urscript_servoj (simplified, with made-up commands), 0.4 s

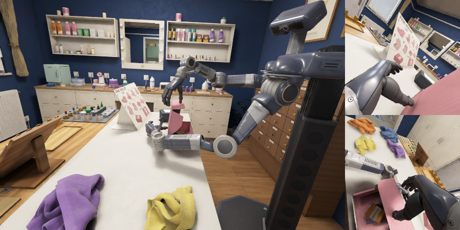R joints -8 88 -64 51 80 -75 -10, 549 164 1037, -5 -2 -100, 40 92 -4, 74, tips 15 2 124, 21 90 125, 4 91 125, -12 92 122, -27 91 108. L joints 34 43 -43 42 122 -56 -23, 654 150 872, 6 -98 -18, -99 -4 -11, 89, tips 15 4 125, 21 -99 125, 4 -99 125, -12 -100 122, -28 -98 106. Torso joints 543. Base. Camera 192 953 1251, 40 -86 -32, -90 -43 5
right: servoj([-0.1406, 1.5427, -1.1163, 0.8876, 1.3920, -1.3054, -0.1748])
right: rq_move(59)
right: set_thumb([0.015, 0.002, 0.124])
right: set_index([0.021, 0.090, 0.125])
right: set_middle([0.004, 0.091, 0.125])
right: set_ring([-0.012, 0.092, 0.122])
right: set_little([-0.027, 0.091, 0.108])
left: servoj([0.5937, 0.7440, -0.7565, 0.7351, 2.1207, -0.9688, -0.4088])
left: rq_move(20)
left: set_thumb([0.015, 0.004, 0.125])
left: set_index([0.021, -0.099, 0.125])
left: set_middle([0.004, -0.099, 0.125])
left: set_ring([-0.012, -0.100, 0.122])
left: set_little([-0.028, -0.098, 0.106])
set_torso([0.543])
set_base([0.000, 0.000, 0.0000])

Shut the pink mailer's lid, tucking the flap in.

right: servoj([-0.2407, 1.5455, -1.1099, 0.6611, 1.4379, -1.3903, -0.2602])
right: rq_move(63)
right: set_thumb([0.015, 0.004, 0.125])
right: set_index([0.021, 0.091, 0.125])
right: set_little([-0.028, 0.093, 0.108])
left: servoj([0.5932, 0.7431, -0.7570, 0.7375, 2.1200, -0.9669, -0.4080])
left: rq_move(14)
left: set_thumb([0.015, 0.007, 0.125])
left: set_little([-0.028, -0.100, 0.105])
